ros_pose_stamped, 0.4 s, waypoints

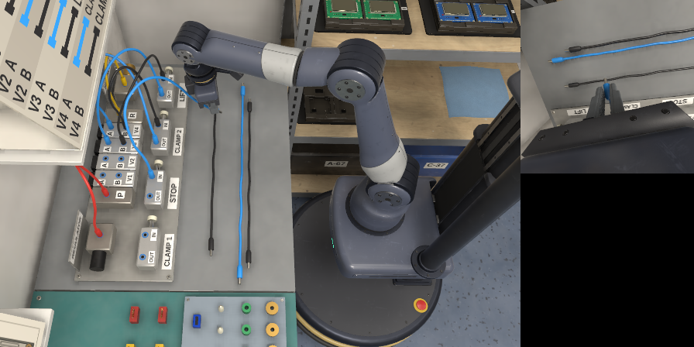R 499 -167 112, -15 -3 -99, -14 99 -1, 12. Base. Camera 426 545 1073, -4 -48 -88, -100 1 4
pose: {position: {x: 0.4990, y: -0.1671, z: 0.1124}, orientation: {x: 0.071, y: -0.995, z: 0.010, w: 0.075}}
gripper: {position: 0.0119}
base: {forward: 0.0000, left: 0.0000, turn_left: 0.000}

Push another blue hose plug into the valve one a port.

pose: {position: {x: 0.5580, y: -0.0529, z: 0.1174}, orientation: {x: -0.113, y: -0.990, z: 0.013, w: -0.083}}
gripper: {position: 0.0002}
base: {forward: -0.0001, left: 0.0000, turn_left: 0.000}
